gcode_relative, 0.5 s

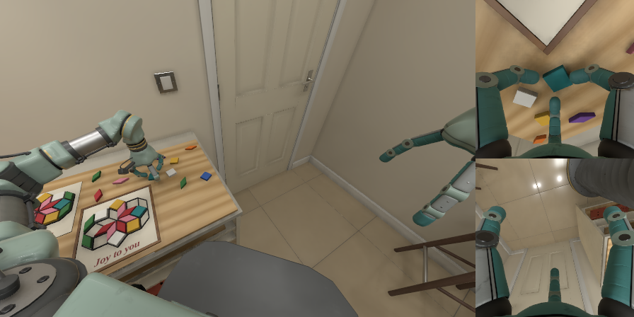R 361 -254 298, 0 0 -100, 0 100 0, 142, tips 0 -82 147, 71 41 147, -71 41 147. L 431 478 26, 0 0 -100, -46 89 0, 47, tips 0 31 132, 27 -16 133, -27 -15 132. Base. Camera 105 24 525, 71 20 -68, 27 -96 0

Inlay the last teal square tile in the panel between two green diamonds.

T2 G91 G1 X0.4 Y0.4 Z-7.7 A0.0 B0.0 C0.0 S32.2
T2 M100 (thumb) 0.0 -7.5 0.1
T2 M100 (index) -6.0 4.4 0.1
T2 M100 (middle) 6.6 3.3 0.7
